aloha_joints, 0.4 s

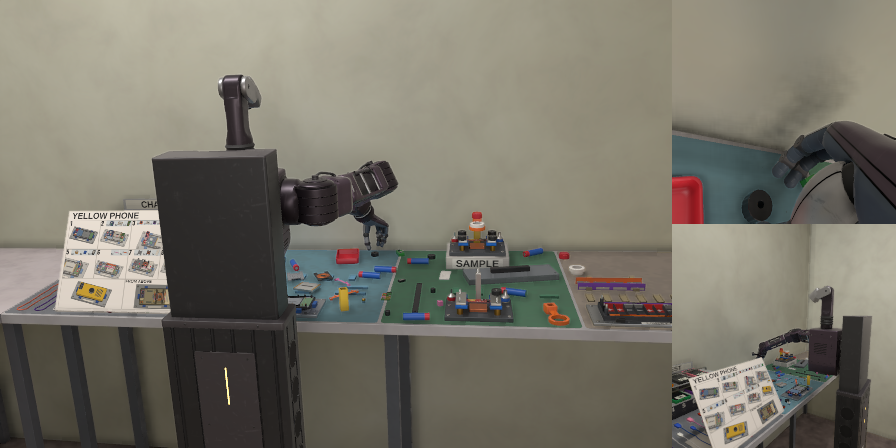R joints 90 24 -118 59 64 -59 88, 670 -204 37, 0 0 -100, 81 -58 0, 36, tips 12 14 104, 20 63 105, 5 64 105, -8 34 55, -18 33 50. Torso joints 614. Base. Camera -1380 -501 669, 95 19 -26, 19 -98 -5
[1.572, 0.414, -2.052, 1.036, 1.113, -1.022, 1.529, 0.45, 0.012, 0.014, 0.104, 0.020, 0.063, 0.105, 0.005, 0.064, 0.105, -0.008, 0.034, 0.055, -0.018, 0.033, 0.050, 0.614, 0.000, 0.000, 0.000]

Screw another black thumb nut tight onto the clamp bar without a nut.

[1.564, 0.416, -2.049, 1.034, 1.109, -1.011, 1.530, 0.45, 0.012, 0.015, 0.104, 0.020, 0.063, 0.105, 0.005, 0.063, 0.105, -0.008, 0.034, 0.055, -0.018, 0.033, 0.049, 0.614, 0.000, 0.000, 0.000]
